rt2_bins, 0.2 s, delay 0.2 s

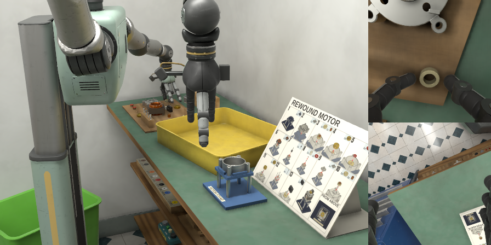R 362 -557 1178, 0 0 -100, 0 100 0, 126, tips 0 -75 145, 23 74 147, 0 74 147, -23 74 147. L 234 884 829, 0 0 -100, -47 88 0, 34, tips 0 27 145, 23 -103 129, 0 -25 146, -23 -102 129. Base. Camera 329 -1548 1528, 0 95 -32, 100 0 -3

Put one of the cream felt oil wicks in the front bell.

0 128 128 128 128 128 128 0 128 128 128 128 128 128 128 128 128 128 128 128 128 128 128 128 128 128 191 128 126 128 128 128 128 128 129 128 128 128 128 128 128 128
